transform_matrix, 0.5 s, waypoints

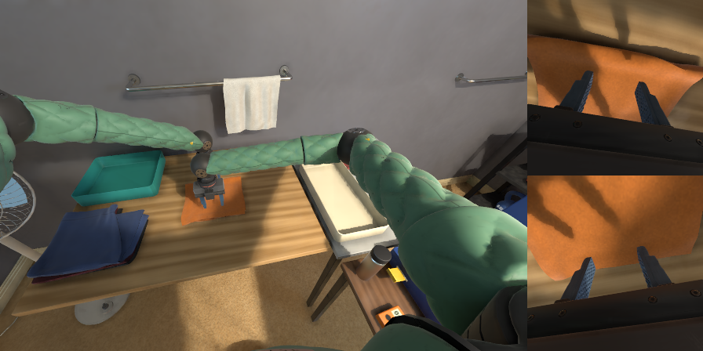R 697 80 839, -1 1 -100, 0 -100 -1, 60. L 851 86 839, -1 -1 -100, -1 -100 1, 60. Base. Camera 149 -17 1495, 71 -15 -69, -21 -98 0
right matrix: 1.000 -0.001 -0.007 0.697 -0.001 -1.000 0.008 0.080 -0.007 -0.008 -1.000 0.839; gripper: 0.060
left matrix: 1.000 -0.005 -0.006 0.851 -0.005 -1.000 -0.011 0.086 -0.006 0.011 -1.000 0.839; gripper: 0.060
base: 0.000 0.000 0.000

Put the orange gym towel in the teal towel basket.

right matrix: 1.000 -0.001 -0.001 0.695 -0.001 -1.000 0.005 0.087 -0.001 -0.005 -1.000 0.803
left matrix: 1.000 -0.003 0.003 0.852 -0.003 -1.000 -0.002 0.084 0.004 0.002 -1.000 0.803
